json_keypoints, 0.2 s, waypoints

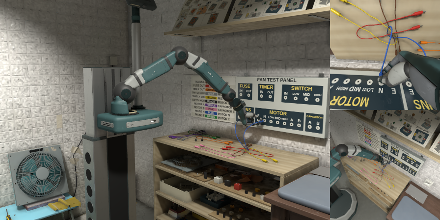R 436 652 161, 62 75 -20, -30 -1 -95, 1, tips 16 35 124, 16 56 126, 7 45 63. Base. Camera 1287 -861 457, -73 67 -14, 68 73 -1
{"arm": {"points": [360.7, 561.5, 184.9, 438.8, 652.1, 170.7, 432.6, 651.9, 150.7], "thumb": [15.9, 34.7, 124.4], "index": [16.0, 56.4, 126.3], "middle": [6.7, 45.0, 62.9]}, "base": [0.0, 0.0, 0.000]}

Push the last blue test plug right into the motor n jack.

{"arm": {"points": [360.0, 561.0, 183.9, 438.2, 651.4, 169.6, 432.3, 651.3, 150.5], "thumb": [15.9, 42.5, 122.5], "index": [17.0, 47.5, 123.9], "middle": [6.6, 44.9, 63.3]}}
